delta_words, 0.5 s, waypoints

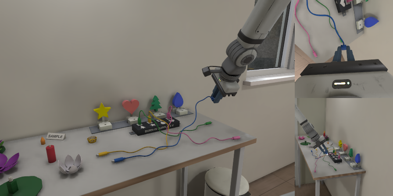R 273 188 712, -9 81 59, -15 -59 79, 16. Camera 339, -1 25 97, 100 2 0

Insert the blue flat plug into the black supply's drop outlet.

R left 96 up 2 away 39 tipnear 14 ccw 12 tipleft 26 close 16
